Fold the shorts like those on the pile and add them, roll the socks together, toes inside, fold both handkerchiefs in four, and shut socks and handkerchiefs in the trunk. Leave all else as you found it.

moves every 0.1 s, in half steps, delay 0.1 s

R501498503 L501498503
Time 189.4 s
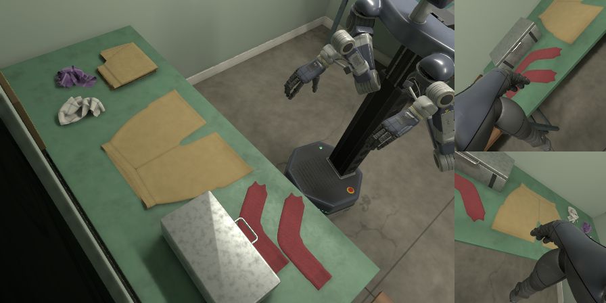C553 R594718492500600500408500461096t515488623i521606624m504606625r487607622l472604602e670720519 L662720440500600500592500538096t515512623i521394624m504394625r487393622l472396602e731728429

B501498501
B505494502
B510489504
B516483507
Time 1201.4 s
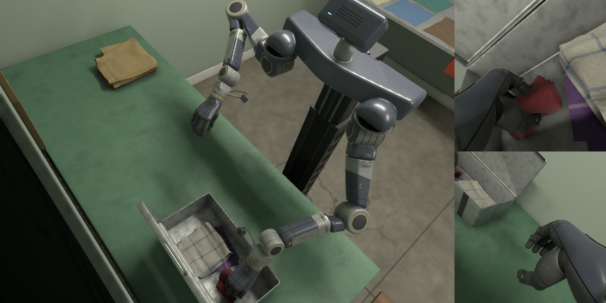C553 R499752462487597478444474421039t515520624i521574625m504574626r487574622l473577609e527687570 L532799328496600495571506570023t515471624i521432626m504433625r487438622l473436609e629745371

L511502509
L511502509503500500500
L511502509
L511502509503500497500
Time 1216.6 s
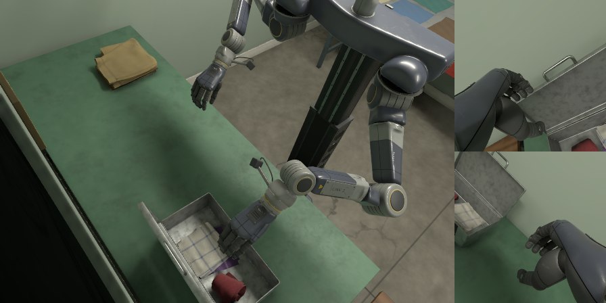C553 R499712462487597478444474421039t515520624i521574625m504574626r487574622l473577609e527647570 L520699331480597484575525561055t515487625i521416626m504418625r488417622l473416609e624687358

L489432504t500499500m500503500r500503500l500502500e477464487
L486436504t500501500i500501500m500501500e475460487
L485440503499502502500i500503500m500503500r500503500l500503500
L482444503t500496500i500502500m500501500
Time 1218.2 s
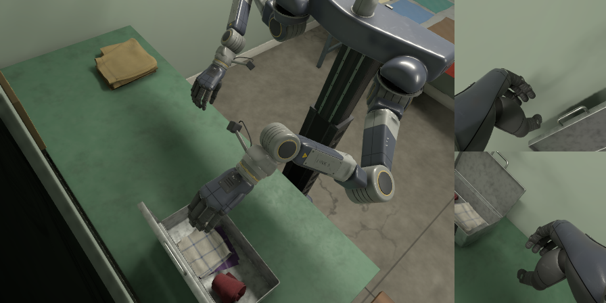C553 R499712462487597478444474421039t515520624i521574625m504574626r487574622l473577609e527647570 L498667332474595480576532556030t515474624i521430625m504428625r488429622l472428609e602664355

L446498490499500504500t500499501i500503501m500504501r500503500l500503500e453482519
L442496489m500505500
L446498487497500503500t500494499i500503499m500502499
L468498492t500499500i500501500m500502500
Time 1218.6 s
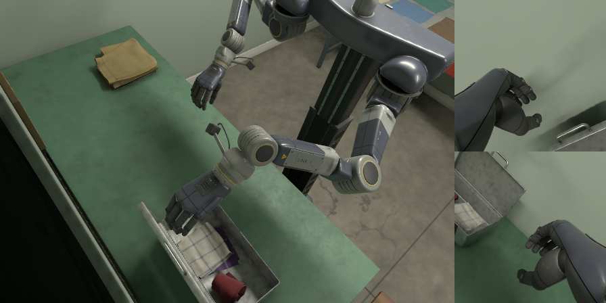C553 R499712462487597478444474421039t515520624i521574625m504574626r487574622l473577609e527647570 L485667329473594480576533556024t515473624i521434626m504433625r488433622l473431609e593660359

Lt500501500
hold
hold
L506498499
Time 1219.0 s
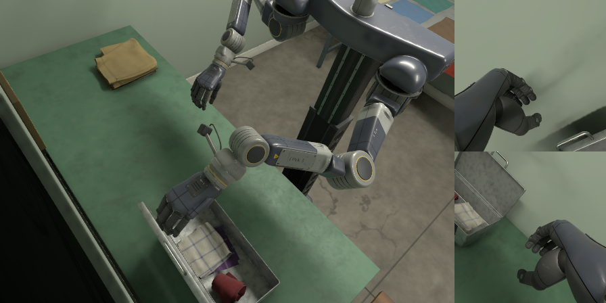C553 R499712463487597478444474421039t515520624i521574625m504574626r487574622l473577609e527647570 L482667328472594479575534556023t515472624i521434626m504434626r488433622l473431609e589658361

hold
hold
hold
hold
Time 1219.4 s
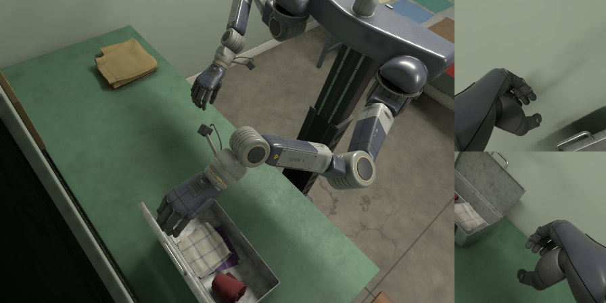C553 R499712462487597478444474421039t515520624i521574625m504574626r487574622l473577609e527647570 L482667328472594479575535556024t515473624i521434626m504434626r488433622l473431609e589658361

hold
L506518499
L504540498
L503550500
L502548501499500502500
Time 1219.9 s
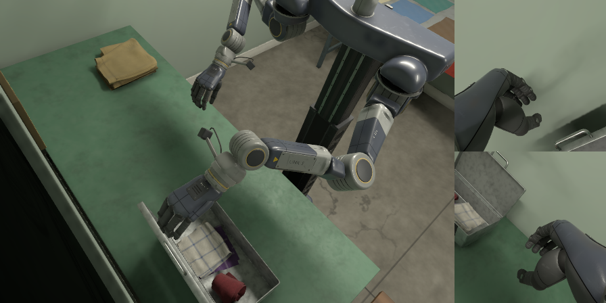C553 R499712463487597478444474421039t515520624i521574625m504574626r487574622l473577609e527647570 L483671328472594479575534556024t515473624i521434626m504434626r488433622l473431609e590661361

L503548500
L503548500
L503548500499498502500e507520501
L503546500
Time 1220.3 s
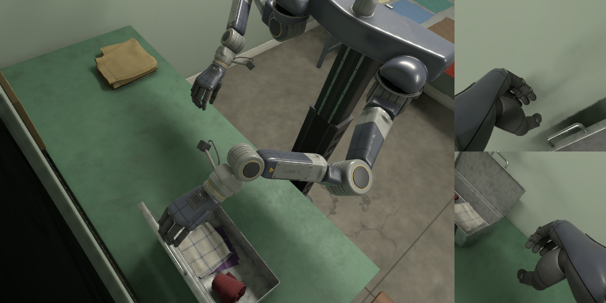C553 R499712462487597478444474421039t515520624i521574625m504574626r487574622l473577609e527647570 L482682328472594479575535556024t515473624i521434626m504434626r488433622l473431609e592668361

L504546498
L503548500
L503548500499500502500
L503548500
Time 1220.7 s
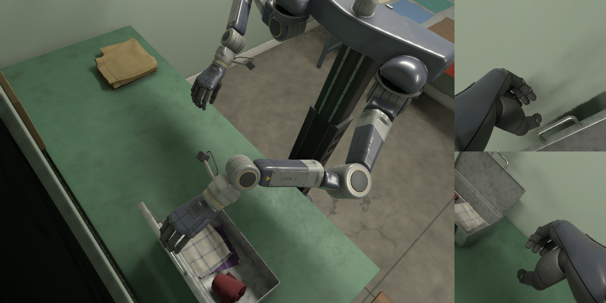C553 R499712462487597478444474421039t515520624i521574625m504574626r487574622l473577609e527647570 L482693328472593478574536556024t515473624i521434626m504434626r488433622l473431609e593673362

L503548500
L503548500t500499500r500501500l500501500
L503548500500500503500
L503544500
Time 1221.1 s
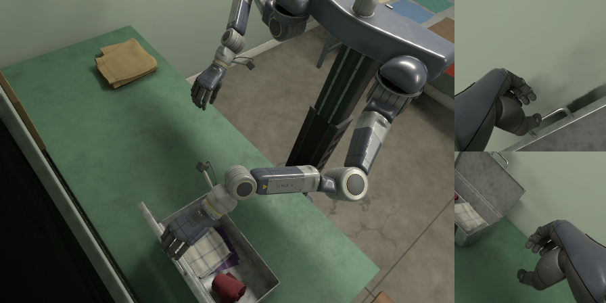C553 R499712462487597478444474421039t515520624i521574625m504574626r487574622l473577609e527647570 L482704327471593478574536556024t515473624i521434626m504434626r488433622l473431609e594678363

L503528500
hold
hold
hold
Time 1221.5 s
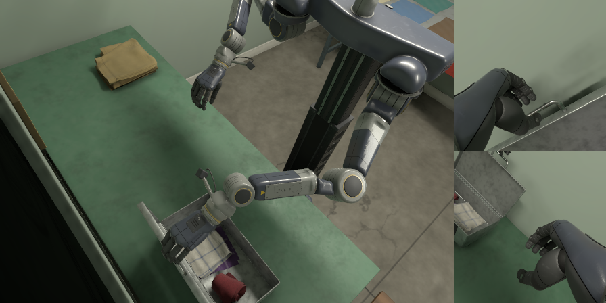C553 R499712462487597478444474421039t515520624i521574625m504574626r487574622l473577609e527647570 L482710327470593478574537556023t515472624i521434626m504434626r488434622l473432609e595682365

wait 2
L503502500
L501508498
L498510499m500501500
L498508499
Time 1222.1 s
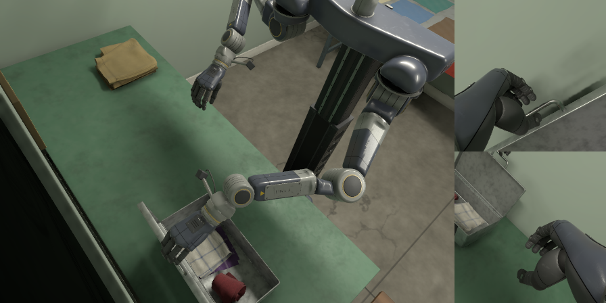C553 R499712462487597478444474421039t515520624i521574625m504574626r487574622l473577609e527647570 L481711327470593478574537556023t515472624i521434626m504434626r488434622l473432609e594682365

L500508497
L500510500
L500510500e494494501
L500510497
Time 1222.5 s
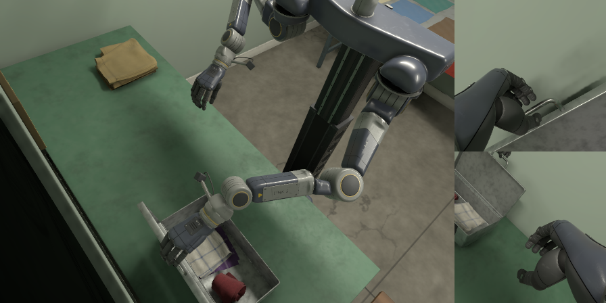C553 R499712462487597478444474421039t515520624i521574625m504574626r487574622l473577609e527647570 L480714327470593478574537556022t515472624i521434626m504435626r488434622l473432609e594682366

L500508497i500501500r500501500l500501500
L500508500498502499500
L500508497
L500508497
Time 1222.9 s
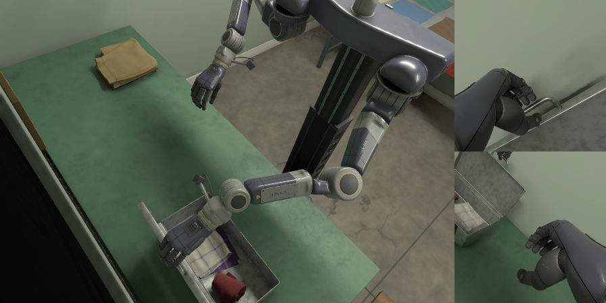C553 R499712462487597478444474421039t515520624i521574625m504574626r487574622l473577609e527647570 L480716326471593477575537555022t515472624i521435626m504435626r488435622l473432609e593682366

L500508497
L501510498
L500508500
hold
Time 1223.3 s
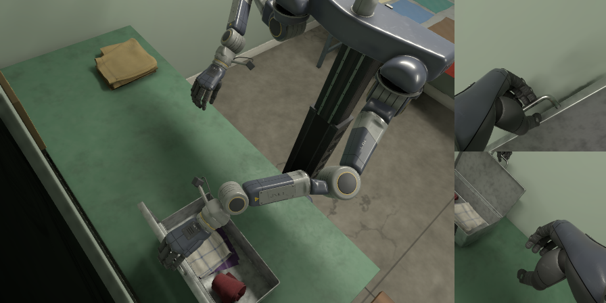C553 R499712462487597478444474421039t515520624i521574625m504574626r487574622l473577609e527647570 L479718326471593477575537555022t515472624i521435626m504435626r488435622l473432609e592682367

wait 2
Lt500498500i500502500m500501500r500502500l500502500
Lt500494499i500504499m500503499
Lt500498500i500502500m500501500
L504498501t500494499i500504499m500502499
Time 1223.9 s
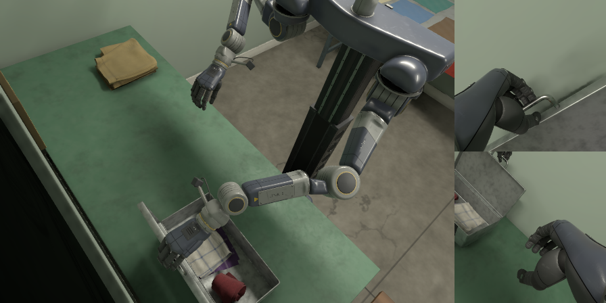C553 R499712462487597478444474421039t515520624i521574625m504574626r487574622l473577609e527647570 L479718325470593477575537555016t515469624i521438625m504437625r488436622l473434609e591682367

Lt500501500i501500500m500501500r500502500l500502500
Lt500494498i500503499m500502499
Lt500501500i500499500m500499500r500503500l500503500
Lt500493498i500504499m500501499
Lt500504501i500498500m500499500
Lt500494498i500503499m500502499
Lt501486495i499508498m500505499
